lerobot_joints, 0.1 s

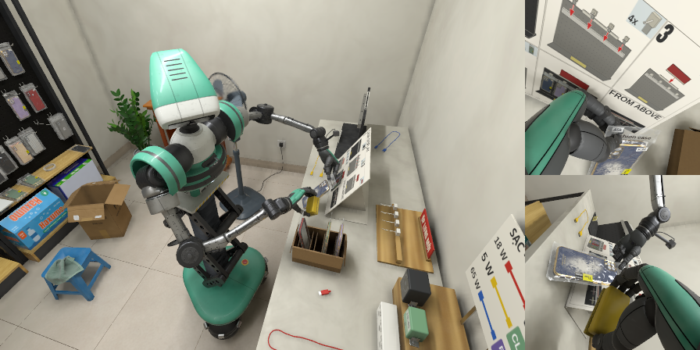R joints 35 20 -52 102 56 -34 -64, 478 132 980, 65 41 -64, -22 91 35, 71, tips 15 3 124, 21 89 125, 4 90 125, -12 90 121, -27 85 109. L joints 19 73 -20 102 88 -53 84, 514 317 1006, 20 -84 -51, -61 -51 60, 0, tips 14 -39 123, 23 -50 125, 5 -52 124, -10 -43 56, -22 -42 51. Torso joints 323. Base. Camera 720 -670 1828, -39 67 -63, 88 47 -5
{"right_j1.pos": 34.9, "right_j2.pos": 20.1, "right_j3.pos": -52.1, "right_j4.pos": 102.2, "right_j5.pos": 56.5, "right_j6.pos": -34.5, "right_j7.pos": -64.1, "right_grip.pos": 74, "right_thumb_x.pos": 15.1, "right_thumb_y.pos": 3.0, "right_thumb_z.pos": 124.3, "right_index_x.pos": 21.1, "right_index_y.pos": 89.1, "right_index_z.pos": 125.1, "right_middle_x.pos": 4.0, "right_middle_y.pos": 89.7, "right_middle_z.pos": 124.7, "right_ring_x.pos": -12.4, "right_ring_y.pos": 89.8, "right_ring_z.pos": 121.4, "right_little_x.pos": -27.4, "right_little_y.pos": 85.4, "right_little_z.pos": 109.1, "left_j1.pos": 19.3, "left_j2.pos": 73.2, "left_j3.pos": -19.6, "left_j4.pos": 101.8, "left_j5.pos": 87.6, "left_j6.pos": -53.4, "left_j7.pos": 83.6, "left_grip.pos": 0, "left_thumb_x.pos": 13.9, "left_thumb_y.pos": -39.2, "left_thumb_z.pos": 123.0, "left_index_x.pos": 23.2, "left_index_y.pos": -49.5, "left_index_z.pos": 124.7, "left_middle_x.pos": 5.0, "left_middle_y.pos": -51.6, "left_middle_z.pos": 124.3, "left_ring_x.pos": -10.0, "left_ring_y.pos": -43.0, "left_ring_z.pos": 55.8, "left_little_x.pos": -22.0, "left_little_y.pos": -41.9, "left_little_z.pos": 50.8, "t1.pos": 323.0, "forward.pos": 0.0, "left.pos": 0.0, "turn_left.pos": 0.0}

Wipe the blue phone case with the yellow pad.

{"right_j1.pos": 33.2, "right_j2.pos": 18.7, "right_j3.pos": -52.1, "right_j4.pos": 102.8, "right_j5.pos": 52.4, "right_j6.pos": -34.8, "right_j7.pos": -62.3, "right_grip.pos": 58, "right_thumb_x.pos": 14.6, "right_thumb_y.pos": 18.0, "right_thumb_z.pos": 124.3, "right_index_x.pos": 20.5, "right_index_y.pos": 81.0, "right_index_z.pos": 125.2, "right_middle_x.pos": 4.4, "right_middle_y.pos": 85.7, "right_middle_z.pos": 125.1, "right_ring_x.pos": -12.3, "right_ring_y.pos": 87.9, "right_ring_z.pos": 121.5, "right_little_x.pos": -27.4, "right_little_y.pos": 85.5, "right_little_z.pos": 109.1, "left_j1.pos": 19.2, "left_j2.pos": 73.3, "left_j3.pos": -19.6, "left_j4.pos": 101.9, "left_j5.pos": 87.6, "left_j6.pos": -53.3, "left_j7.pos": 83.7, "left_grip.pos": 0, "left_thumb_x.pos": 19.0, "left_thumb_y.pos": -68.4, "left_thumb_z.pos": 108.5, "left_index_x.pos": 18.6, "left_index_y.pos": -32.8, "left_index_z.pos": 115.7, "left_middle_x.pos": 5.0, "left_middle_y.pos": -38.2, "left_middle_z.pos": 116.4, "left_ring_x.pos": -10.3, "left_ring_y.pos": -42.4, "left_ring_z.pos": 56.1, "left_little_x.pos": -21.5, "left_little_y.pos": -41.5, "left_little_z.pos": 51.1, "t1.pos": 323.4, "forward.pos": 0.1, "left.pos": 0.0, "turn_left.pos": 0.0}
